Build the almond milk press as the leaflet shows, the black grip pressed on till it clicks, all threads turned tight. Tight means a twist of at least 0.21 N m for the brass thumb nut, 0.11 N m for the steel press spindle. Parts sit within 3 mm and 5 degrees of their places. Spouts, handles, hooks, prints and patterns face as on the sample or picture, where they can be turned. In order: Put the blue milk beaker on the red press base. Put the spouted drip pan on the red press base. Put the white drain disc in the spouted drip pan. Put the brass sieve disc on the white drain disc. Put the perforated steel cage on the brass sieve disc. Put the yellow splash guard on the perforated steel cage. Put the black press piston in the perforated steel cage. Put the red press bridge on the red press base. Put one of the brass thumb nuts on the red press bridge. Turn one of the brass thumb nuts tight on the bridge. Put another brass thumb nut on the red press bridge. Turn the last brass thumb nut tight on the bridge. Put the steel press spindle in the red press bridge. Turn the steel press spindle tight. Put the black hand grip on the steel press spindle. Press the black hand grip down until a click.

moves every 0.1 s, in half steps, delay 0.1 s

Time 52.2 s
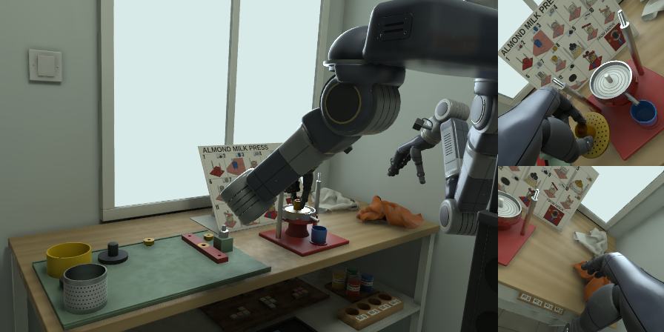C511 R625561557500600500451500587096t515488623i521606624m504606625r487607622l472604602e639574497 L541576533500600499548500412010t516472624i515439626m507455563r490458556l478458551e504553459

L530482583501502502500
L513492584
L498504575502502499500
L485516561e512478523
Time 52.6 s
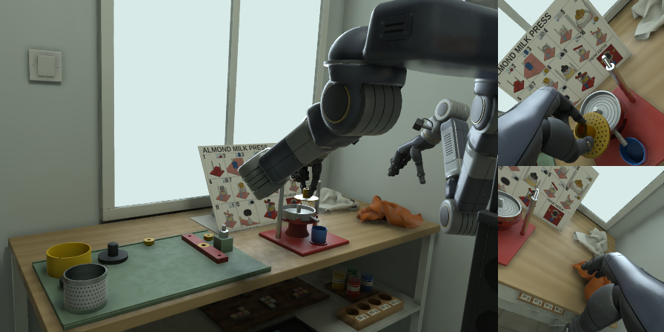C511 R625561558500600500451500587096t515488623i521606624m504606625r487607622l472604602e640574497 L547574552499600499547499412010t516472624i515439626m507455563r490458556l478458551e512545471

L482522543
L484524524
L489518509
L496508500
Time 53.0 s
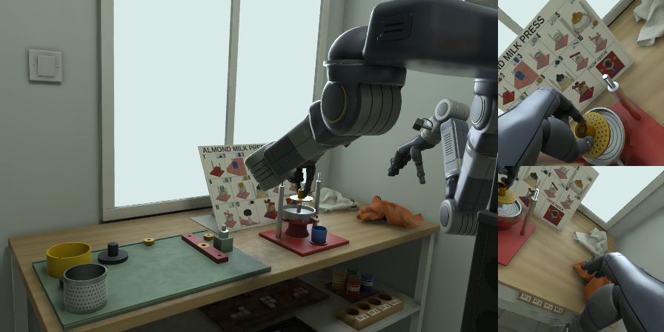C511 R625561558500600500451500587096t515488623i521606624m504606625r487607622l472604602e639574497 L544579561500600499547499412010t516472624i515439626m507455563r490458556l478458551e513543473

hold
hold
hold
hold
